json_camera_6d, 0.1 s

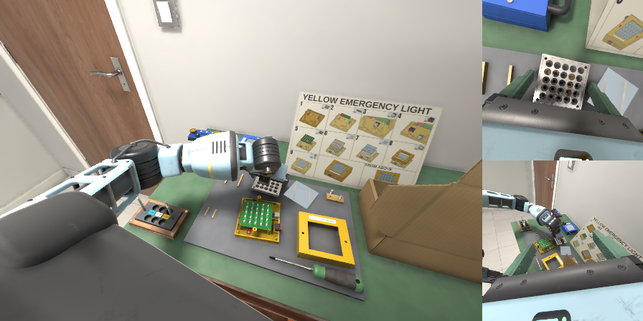R 312 -25 131, -56 -23 80, 63 -74 23, 110. L 98 66 669, 16 38 91, 93 25 -27, 105. Base. Camera 1416, 0 -75 -66
{"right": {"position": [0.312, -0.025, 0.131], "rotation": [-0.539, -0.629, -0.560, 0.627, -0.744, 0.232], "gripper": 0.110}, "left": {"position": [0.098, 0.066, 0.669], "rotation": [0.329, -0.890, 0.317, 0.930, 0.247, -0.272], "gripper": 0.105}, "base": [0.000, 0.000, 0.000]}

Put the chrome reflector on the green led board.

{"right": {"position": [0.312, -0.025, 0.131], "rotation": [-0.539, -0.629, -0.560, 0.627, -0.744, 0.232], "gripper": 0.110}, "left": {"position": [0.098, 0.072, 0.673], "rotation": [0.328, -0.890, 0.315, 0.930, 0.247, -0.272], "gripper": 0.105}, "base": [0.000, 0.000, 0.000]}
